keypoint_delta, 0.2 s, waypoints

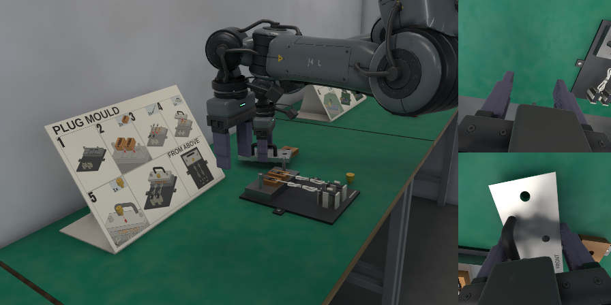R 85 452 1136, 0 100 0, 27 0 96, 70. L -7 292 727, 0 100 0, 59 0 81, 60. Base. Camera 489, -2 36 93, 100 6 0

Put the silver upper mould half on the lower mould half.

R500470495497500516502500484 L499500500 B500500500
